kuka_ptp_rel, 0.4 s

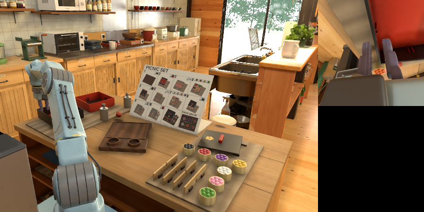R joints -57 55 24 48 -49 97 -38, 339 612 90, 0 0 -100, 99 -13 0, 18. Torso joints 402. Base. Camera -305 -529 563, 77 53 -36, 57 -82 2

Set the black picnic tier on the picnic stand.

PTP_REL {A1 0.78, A2 0.95, A3 0.36, A4 3.24, A5 1.26, A6 -5.04, A7 2.78}
